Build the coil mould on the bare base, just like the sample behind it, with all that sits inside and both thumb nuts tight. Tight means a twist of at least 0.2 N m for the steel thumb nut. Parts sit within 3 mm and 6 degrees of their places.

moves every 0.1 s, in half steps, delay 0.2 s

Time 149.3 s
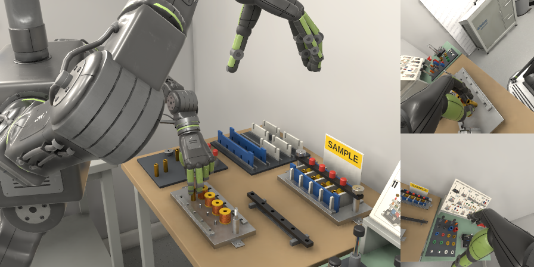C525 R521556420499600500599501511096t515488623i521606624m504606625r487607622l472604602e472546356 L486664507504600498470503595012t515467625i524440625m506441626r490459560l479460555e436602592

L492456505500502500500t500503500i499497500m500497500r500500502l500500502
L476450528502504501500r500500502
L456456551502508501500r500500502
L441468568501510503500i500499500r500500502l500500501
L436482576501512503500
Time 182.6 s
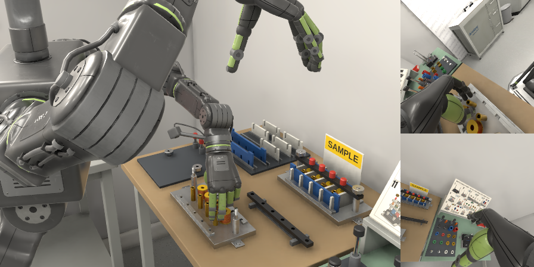C525 R521556420499600500599501511096t515488623i521606624m504606625r487607622l472604602e472546356 L499663480497600501486498599020t515471624i524436626m506436625r490460563l478461557e466610570

L517442545500496496500t500527500i500473500m500476501r500500502
L529460568500492496500t500532499i500467499m500467500l500500501
L537478582501490494500t501522500m500475500e464474541
L541490592501490494500t500513499e460478539
L542496594501490494500t500505499e459486534
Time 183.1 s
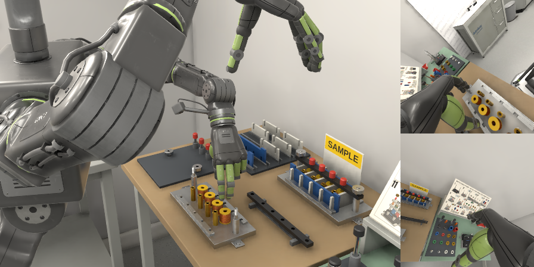C525 R521556420499600500599501511096t515488623i521606624m504606625r487607622l472604602e472546356 L505650491500600502481498598083t515501625i524402626m506405626r490460566l479461559e463603576

L542500594501488491500e460490528
L542500594502488492500
L543500593502488492500
L543500593502488492500
L543500593502488492500
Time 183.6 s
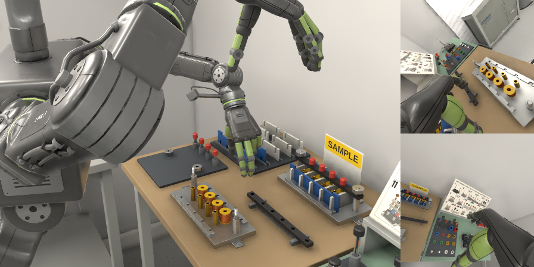C525 R521556420499600500599501511096t515488623i521606624m504606625r487607622l472604602e472546356 L517650517506600503471499596096t515510623i524397625m507396626r490460566l479461559e452599585

L542500594504490493500
L542500594504490493500
L541500592502488492500
L542500590502488492500e504492500
L540502586504490493500e509496496
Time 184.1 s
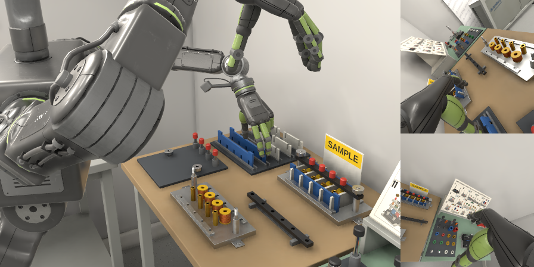C525 R521556420499600500599501511096t515488623i521606624m504606625r487607622l472604602e472546356 L529651541512599506462499593096t515510623i524397625m507396626r490460566l479461559e446598588

L536508577504490493500e513502494
L530514567503490495500e517506491
L523520551503492495500
L514526531
L505524515
